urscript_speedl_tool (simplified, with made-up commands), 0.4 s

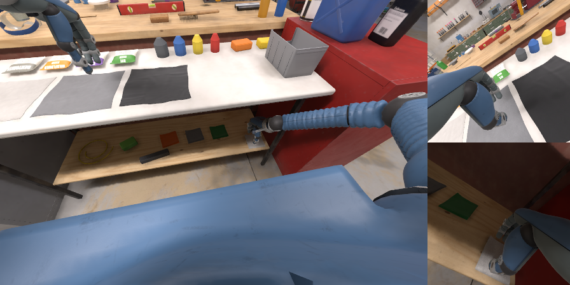R 290 833 658, 0 100 0, -14 0 99, 76, tips 26 24 198, 37 126 200, 7 126 200, -22 126 194. L -460 254 551, 0 100 0, 19 0 -98, 48, tips 27 -38 198, 37 -111 199, 7 -112 199, -22 -113 194. Camera 1171, 0 81 58, 100 0 0

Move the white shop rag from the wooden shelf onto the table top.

right: speedl(in_tool([-0.015, 0.001, 0.055, -0.02, 0.00, 0.00]), a=5)
right: rq_move(128)
right: set_thumb([0.000, 0.000, 0.000])
right: set_index([0.000, 0.000, 0.000])
right: set_middle([0.000, 0.000, 0.000])
right: set_ring([0.000, 0.000, 0.000])
left: speedl(in_tool([0.001, 0.000, 0.000, 0.00, 0.00, 0.00]), a=5)
left: rq_move(174)
left: set_thumb([0.000, 0.000, 0.000])
left: set_index([0.000, 0.000, 0.000])
left: set_middle([0.000, 0.000, 0.000])
left: set_ring([0.000, 0.000, 0.000])
